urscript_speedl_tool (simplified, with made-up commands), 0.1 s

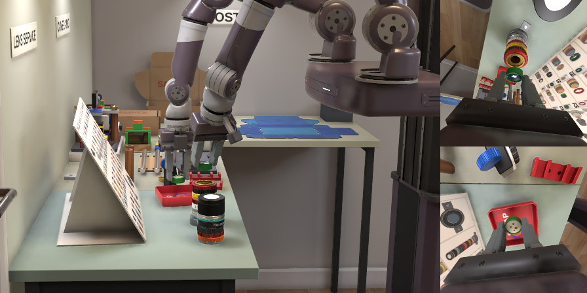R -103 478 1875, 1 100 0, 96 -1 27, 34. L -29 386 1667, -18 89 42, -92 0 -38, 35. Base. Camera 542, 0 21 98, 100 -2 0

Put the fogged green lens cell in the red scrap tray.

right: speedl(in_tool([-0.007, 0.000, 0.052, 0.00, 0.00, 0.00]), a=5)
right: rq_move(255)
left: speedl(in_tool([0.030, -0.007, 0.060, 0.00, 0.00, 0.00]), a=5)
left: rq_move(168)
set_base([0.000, 0.000, 0.00])
